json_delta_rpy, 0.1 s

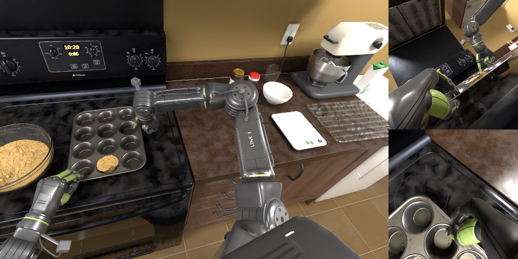R 573 -375 948, 56 27 -78, -31 -81 -50, 0, tips 17 40 124, 22 55 124, 7 52 125, -10 41 57, -22 41 51. L 576 -90 952, 28 -76 -58, -22 54 -81, 0, tips 15 -38 122, 24 -53 125, 7 -52 126, -9 -41 57, -21 -41 52. Camera 141 35 1570, 27 -62 -73, -86 -49 10

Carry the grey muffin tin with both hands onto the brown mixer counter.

{"right": {"position": {"x": 0.0, "y": -0.1, "z": 9.6}}, "left": {"position": {"x": -0.5, "y": 0.1, "z": 8.9}}}
